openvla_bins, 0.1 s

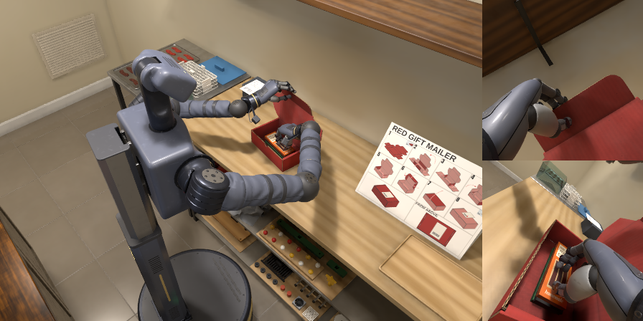R 178 -68 1648, -6 58 81, -53 -71 46, 23, tips 15 28 124, 23 66 126, 6 66 125, -10 40 66, -22 39 60. L 198 -270 1571, 86 3 51, -34 77 54, 9, tips 14 -34 125, 25 -62 127, 6 -54 125, -10 -40 65, -21 -40 58. Base. Camera 1975, -5 -71 -70

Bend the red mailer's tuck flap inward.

128 128 128 128 128 128 77 128 127 129 128 128 128 128 128 128 128 128 128 128 128 128 127 129 128 131 134 120 0 128 128 128 128 128 128 128 128 128 128 128 128 128 128 128 128 128 128
